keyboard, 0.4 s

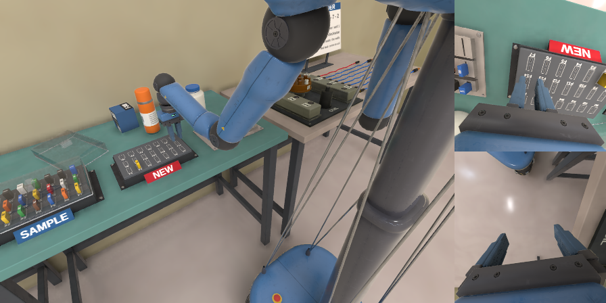R 674 567 1002, 0 100 0, -74 0 67, 94. L -245 517 820, -1 100 0, -81 -1 -58, 22. Base. Camera 614, -4 60 80, 100 6 0

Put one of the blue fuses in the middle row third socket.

L> d68 r1 w65 q1
